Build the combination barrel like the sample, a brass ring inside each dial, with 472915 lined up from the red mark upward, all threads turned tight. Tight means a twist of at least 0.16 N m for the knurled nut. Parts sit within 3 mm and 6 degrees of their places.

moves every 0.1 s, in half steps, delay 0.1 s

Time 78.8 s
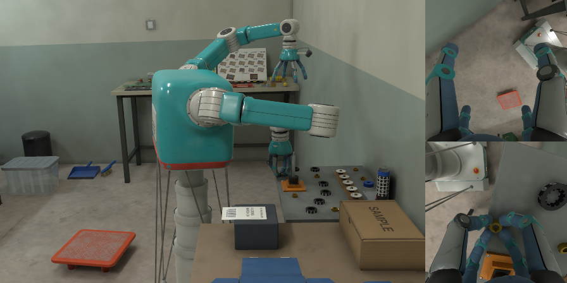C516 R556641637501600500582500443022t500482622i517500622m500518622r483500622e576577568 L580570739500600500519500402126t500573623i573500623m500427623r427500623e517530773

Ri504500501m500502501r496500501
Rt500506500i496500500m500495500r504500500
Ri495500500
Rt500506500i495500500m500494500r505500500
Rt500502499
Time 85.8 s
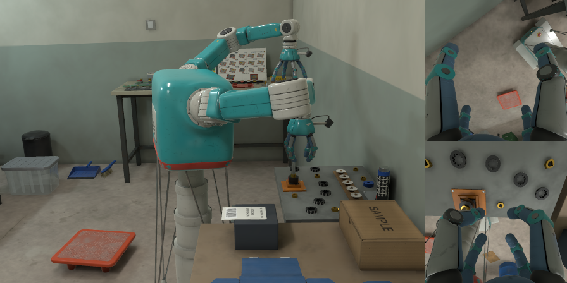C516 R565611590500600500427501432047t500470623i530500623m500530623r470500623e541551519 L580570739500600500519500402126t500573623i573500623m500427623r427500623e517530773

R508560387
R507572411
R504576440
R500562470
R499540487500500500500
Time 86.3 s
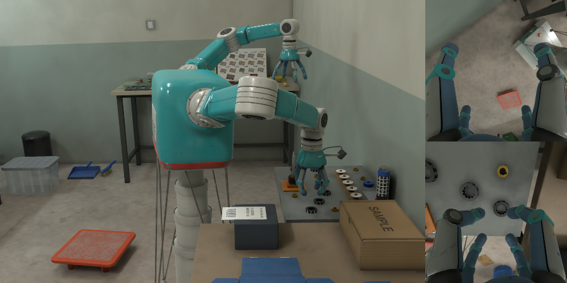C516 R568627562500600500427500432047t500470623i531500623m500530623r470500623e523548511 L580570739501600500519500402126t500573623i573500623m500427623r427500623e517530773

R499518498
R498504501
hold
hold
hold
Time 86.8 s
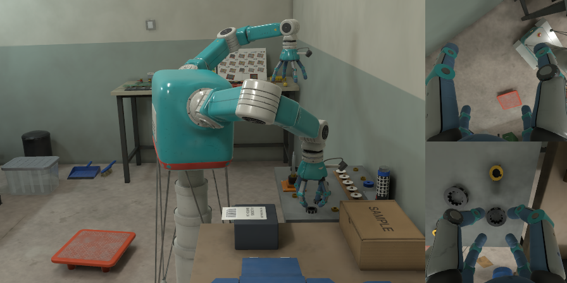C516 R568635560500600500427500432047t500470623i531500623m500530623r470500623e524550511 L580570739501600500519500402126t500573623i573500623m500427623r427500623e517530773

hold
R500496500
hold
hold
hold
